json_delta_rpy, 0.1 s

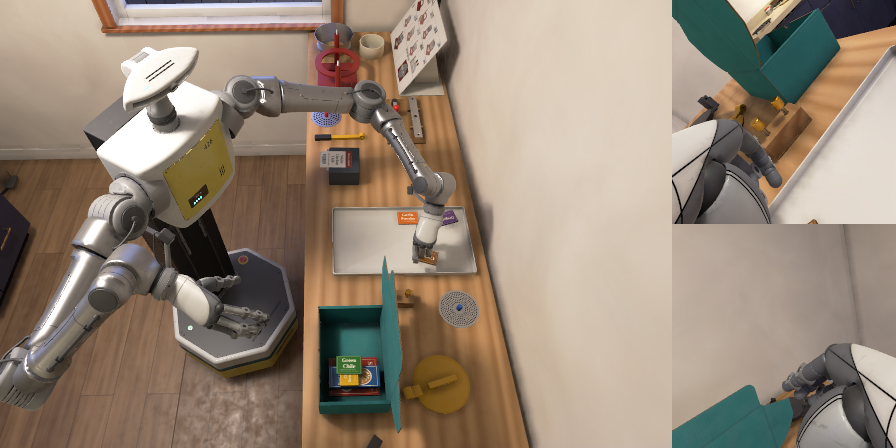R 493 -270 1333, 44 65 -62, 87 -47 14, 104, tips 9 -10 133, 25 112 135, 7 113 135, -11 113 131. L 699 254 913, 8 -7 -99, -18 98 -9, 32, tips 14 -17 124, 16 -85 126, 7 -47 80, -11 -43 71. Base. Camera 841 -523 2194, -28 48 -83, 87 50 0

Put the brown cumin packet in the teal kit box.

{"left": {"position": {"x": 0.2, "y": 6.3, "z": -0.6}, "rotation": {"roll": 0.8, "pitch": 1.4, "yaw": 0.4}, "grip": 0.28}}
